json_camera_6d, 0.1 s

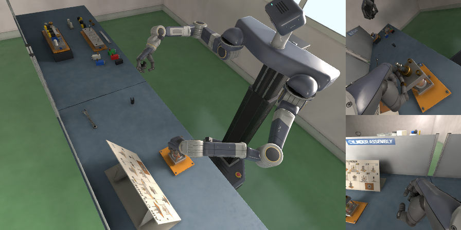R -145 -235 1247, 16 95 26, -90 25 -35, 9, tips 17 30 107, 18 64 108, 6 43 74, -10 40 66, -21 39 59. L 25 184 1137, -11 64 76, 48 71 -52, 1, tips 17 -35 106, 18 -58 109, 6 -45 63, -10 -41 57, -21 -41 52. Base. Camera 1122, 11 -64 -76
{"right": {"position": [-0.145, -0.235, 1.247], "rotation": [0.399, 0.173, -0.900, -0.902, 0.249, -0.352], "gripper": 0.009, "thumb": [0.017, 0.030, 0.107], "index": [0.018, 0.064, 0.108], "middle": [0.006, 0.043, 0.074], "ring": [-0.010, 0.040, 0.066], "little": [-0.021, 0.039, 0.059]}, "left": {"position": [0.025, 0.184, 1.137], "rotation": [0.868, -0.308, 0.388, 0.482, 0.707, -0.517], "gripper": 0.001, "thumb": [0.017, -0.035, 0.106], "index": [0.018, -0.058, 0.109], "middle": [0.006, -0.045, 0.063], "ring": [-0.010, -0.041, 0.057], "little": [-0.021, -0.041, 0.052]}, "base": [0.000, 0.000, 0.000]}

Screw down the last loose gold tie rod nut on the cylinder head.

{"right": {"position": [-0.145, -0.235, 1.248], "rotation": [0.399, 0.173, -0.900, -0.902, 0.249, -0.352], "gripper": 0.009, "thumb": [0.016, 0.030, 0.107], "index": [0.017, 0.064, 0.107], "middle": [0.006, 0.043, 0.073], "ring": [-0.010, 0.040, 0.065], "little": [-0.021, 0.039, 0.059]}, "left": {"position": [0.024, 0.183, 1.138], "rotation": [0.866, -0.309, 0.393, 0.486, 0.703, -0.519], "gripper": 0.000, "thumb": [0.018, -0.038, 0.105], "index": [0.019, -0.056, 0.107], "middle": [0.006, -0.045, 0.063], "ring": [-0.010, -0.041, 0.057], "little": [-0.021, -0.040, 0.052]}, "base": [0.000, 0.000, 0.000]}
